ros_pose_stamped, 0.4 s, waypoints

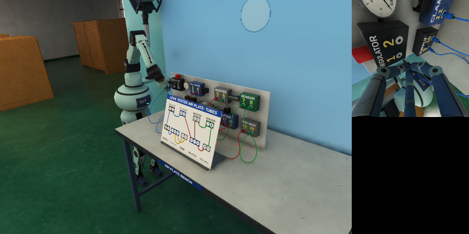R 468 -25 264, -35 69 -63, -36 -72 -59, 6, tips 0 -12 146, 10 3 145, -10 3 145. Base. Camera 1667 -1032 738, -68 60 -41, 68 73 -7
pose: {position: {x: 0.4676, y: -0.0251, z: 0.2635}, orientation: {x: -0.897, y: 0.107, z: 0.236, w: 0.359}}
gripper: {position: 0.0059}
thumb: {thumb_x: 0.0000, thumb_y: -0.0120, thumb_z: 0.1461}
index: {index_x: 0.0099, index_y: 0.0027, index_z: 0.1449}
middle: {middle_x: -0.0101, middle_y: 0.0034, middle_z: 0.1448}
base: {forward: 0.0000, left: 0.0000, turn_left: 0.000}

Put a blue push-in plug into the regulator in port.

pose: {position: {x: 0.4677, y: -0.0164, z: 0.2642}, orientation: {x: -0.900, y: 0.130, z: 0.229, w: 0.348}}
gripper: {position: 0.0000}
thumb: {thumb_x: 0.0000, thumb_y: -0.0119, thumb_z: 0.1461}
index: {index_x: -0.0003, index_y: 0.0019, index_z: 0.1399}
middle: {middle_x: -0.0004, middle_y: 0.0025, middle_z: 0.1401}
base: {forward: 0.0000, left: 0.0001, turn_left: 0.000}
